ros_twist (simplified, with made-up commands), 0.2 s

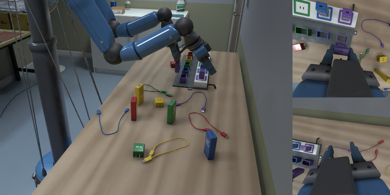R 659 -340 1035, 57 0 -82, 0 -100 0, 55. L 572 -72 995, 32 -12 -94, -33 -94 0, 45. Base. Camera 277 -1391 1478, 9 88 -48, 100 -10 0

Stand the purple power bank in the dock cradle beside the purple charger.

right_twist: {linear: {x: 0.000, y: 0.000, z: 0.000}, angular: {x: 0.00, y: 0.00, z: 0.00}}
right_gripper: {position: 0.055}
left_twist: {linear: {x: 0.110, y: -0.052, z: -0.030}, angular: {x: 0.00, y: 0.00, z: 0.00}}
left_gripper: {position: 0.036}
cmd_vel: {linear: {x: 0.000, y: 0.000}, angular: {z: 0.00}}
